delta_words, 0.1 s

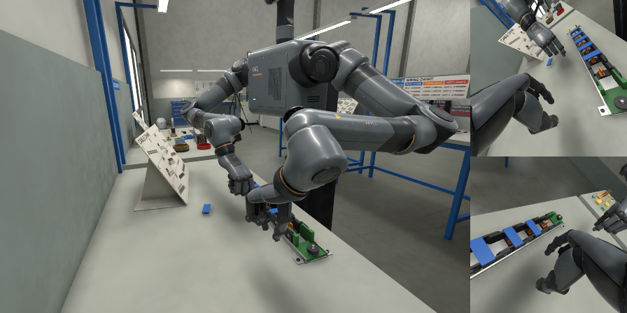R 5 320 686, -7 99 14, 64 15 -75, 33, tips 17 12 124, 27 80 125, 6 44 75, -13 40 67. L 65 290 437, -3 100 3, 62 4 -78, 12, tips 17 -26 123, 25 -66 125, 6 -44 75, -13 -40 67. Base. Camera 410, -1 27 96, 100 3 0

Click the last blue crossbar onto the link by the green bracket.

R left 46 away 19 tipnear 1 ccw 15 tipright 1 close 1t500500500i500500500m500500500r500500499 L right 1 open 1t500500500i500500500m500500500r500501499 B500500500
